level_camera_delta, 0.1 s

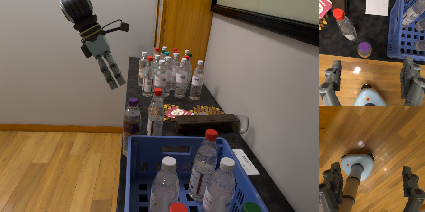R -497 283 2, 0 100 0, -64 0 -77, 104. L -102 262 684, 50 87 3, 16 -6 -99, 104. Camera 1382, 4 44 89, 100 -9 0

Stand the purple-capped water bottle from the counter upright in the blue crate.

R500500500 L513510515503493507500
